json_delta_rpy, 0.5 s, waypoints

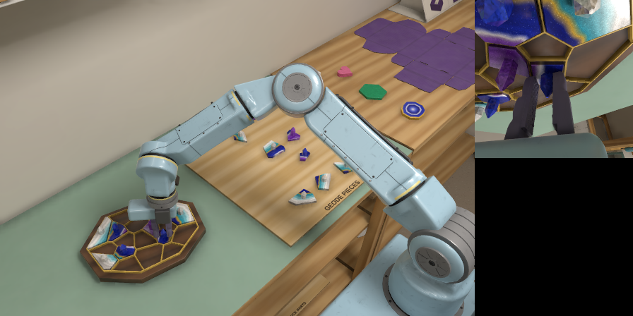R 556 305 45, -13 12 -98, -63 -78 -2, 18. Base. Camera -28 636 884, 53 -51 -68, -70 -72 0

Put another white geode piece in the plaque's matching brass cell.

{"arm": {"position": {"x": -3.5, "y": -3.6, "z": 35.0}, "rotation": {"roll": -0.4, "pitch": 0.3, "yaw": 0.5}}, "base": {"forward": 0.0, "left": -0.5, "turn_left": 0.0}}
